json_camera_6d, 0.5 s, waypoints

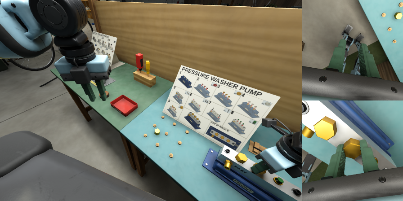R 357 220 369, 0 73 68, 97 -18 19, 26. L -166 -12 354, 0 74 68, 100 -6 7, 24. Base. Camera 546, 0 -73 -68
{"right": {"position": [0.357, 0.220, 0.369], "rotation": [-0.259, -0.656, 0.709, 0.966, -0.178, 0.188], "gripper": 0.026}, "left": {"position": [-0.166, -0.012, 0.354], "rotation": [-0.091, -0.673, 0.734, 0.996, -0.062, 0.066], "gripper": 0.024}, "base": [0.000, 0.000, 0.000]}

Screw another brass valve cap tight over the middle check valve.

{"right": {"position": [0.357, 0.220, 0.369], "rotation": [0.633, -0.529, 0.565, 0.774, 0.430, -0.464], "gripper": 0.014}, "left": {"position": [-0.166, -0.012, 0.355], "rotation": [-0.091, -0.673, 0.734, 0.996, -0.062, 0.066], "gripper": 0.024}, "base": [0.000, 0.000, 0.000]}
